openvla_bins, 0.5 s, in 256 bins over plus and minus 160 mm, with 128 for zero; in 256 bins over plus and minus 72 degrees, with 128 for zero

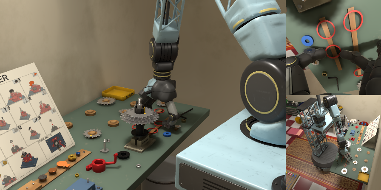R 62 101 1397, -2 92 39, -65 -31 70, 32, tips 0 -29 158, 30 112 167, 0 26 160, -30 115 165. Camera 618, 0 -93 -36

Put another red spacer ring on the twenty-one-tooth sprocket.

129 108 119 128 128 128 29 128 128 128 128 128 128 128 128 128 128 127 129
